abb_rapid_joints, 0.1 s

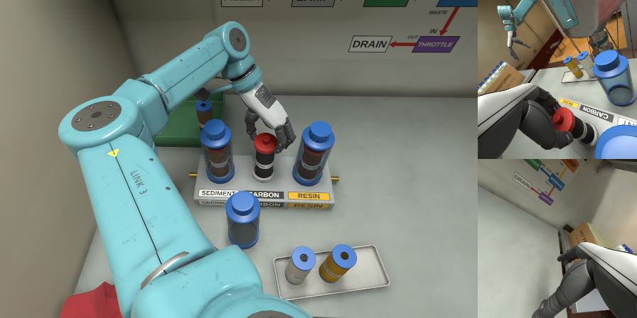R joints 96 37 -89 124 54 -89 87, 460 -105 258, 0 0 -100, 100 0 0, 96, tips 15 -12 123, 21 106 124, 4 106 125. L joints 65 70 -63 74 118 -85 -91, 435 428 172, 0 0 -100, 0 100 0, 45, tips 15 -17 124, 21 -77 125, 4 -76 125. Torso joints 349. Base. Camera 71 256 671, 48 32 -82, 53 -85 -2
T_ROB_R: MoveAbsJ [95.5,36.6,-89.0,123.7,53.7,-88.9,87.2], vmax, fine, tool0;
T_ROB_R: g_MoveTo 96.0;
T_ROB_R: Set_thumb [15.0,-12.0,123.1];
T_ROB_R: Set_index [21.2,105.6,124.3];
T_ROB_R: Set_middle [4.0,106.3,125.3];
T_ROB_L: MoveAbsJ [65.1,69.7,-63.1,74.2,117.6,-84.8,-90.8], vmax, fine, tool0;
T_ROB_L: g_MoveTo 45.1;
T_ROB_L: Set_thumb [15.1,-16.8,124.3];
T_ROB_L: Set_index [21.1,-77.4,125.3];
T_ROB_L: Set_middle [4.1,-76.4,124.8];
Set_torso [348.7];
Set_base [0.0,0.0,0.0];

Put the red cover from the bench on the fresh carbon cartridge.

T_ROB_R: MoveAbsJ [95.5,36.4,-89.0,123.5,53.7,-88.9,87.1], vmax, fine, tool0;
T_ROB_L: MoveAbsJ [64.1,69.2,-63.2,73.4,117.8,-84.1,-91.9], vmax, fine, tool0;
T_ROB_L: g_MoveTo 30.3;
T_ROB_L: Set_thumb [17.0,-42.8,118.2];
T_ROB_L: Set_index [20.2,-58.0,121.2];
T_ROB_L: Set_middle [4.7,-67.4,122.8];
Set_base [0.1,-0.1,0.0];
